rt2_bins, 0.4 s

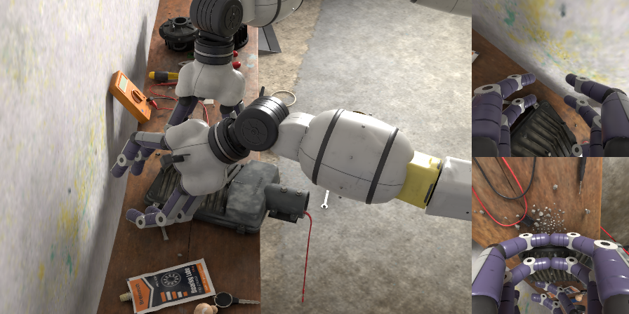R 1059 -237 21, 17 23 -96, -80 60 0, 0, tips 29 -12 210, 29 10 210, -29 11 208, -29 -11 208. L 1238 -133 68, 71 -33 -62, 10 -83 55, 70, tips 29 48 233, 29 -48 233, -29 -48 233, -29 48 233. Camera 1302 827 1035, -21 -70 -68, -95 30 -2

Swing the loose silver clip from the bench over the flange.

0 128 128 128 128 128 128 255 128 128 128 128 127 128 128 128 128 128 128 128 126 126 129 128 128 128 167 128 128 128 128 128 128 128 128 128 128 128 128
